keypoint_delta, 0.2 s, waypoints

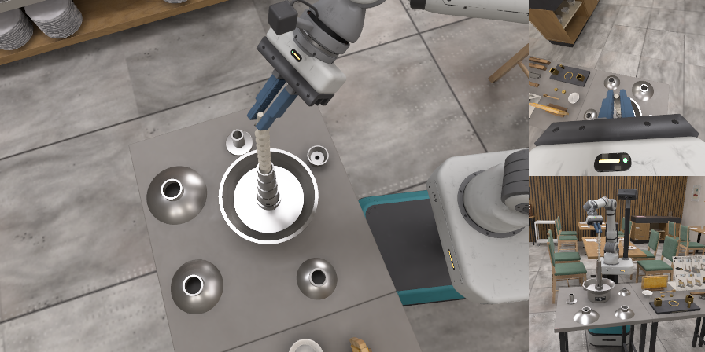R -22 483 256, -57 70 -43, -60 0 80, 11. Camera 999, -3 95 32, 100 4 0

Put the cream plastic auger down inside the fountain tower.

R500536499497500505502500498
